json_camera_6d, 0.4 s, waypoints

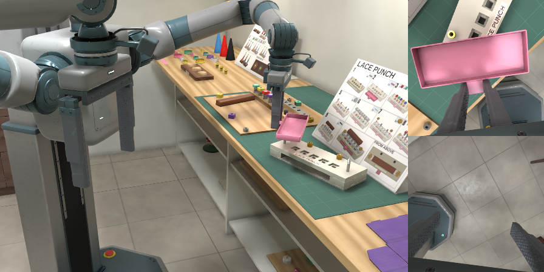R -162 40 704, 0 92 39, -35 36 -86, 128. L 219 -41 1287, 0 92 40, -35 37 -86, 27. Base. Camera 1382, 0 -92 -39
{"right": {"position": [-0.162, 0.040, 0.704], "rotation": [0.936, 0.139, -0.322, -0.351, 0.364, -0.863], "gripper": 0.128}, "left": {"position": [0.219, -0.041, 1.287], "rotation": [0.938, 0.139, -0.317, -0.346, 0.372, -0.861], "gripper": 0.027}, "base": [0.000, 0.000, 0.000]}

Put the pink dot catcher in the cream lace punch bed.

{"right": {"position": [-0.163, 0.040, 0.704], "rotation": [0.936, 0.138, -0.322, -0.351, 0.365, -0.862], "gripper": 0.128}, "left": {"position": [0.218, -0.007, 1.207], "rotation": [0.981, -0.077, 0.179, 0.195, 0.385, -0.902], "gripper": 0.000}, "base": [0.000, 0.000, 0.000]}
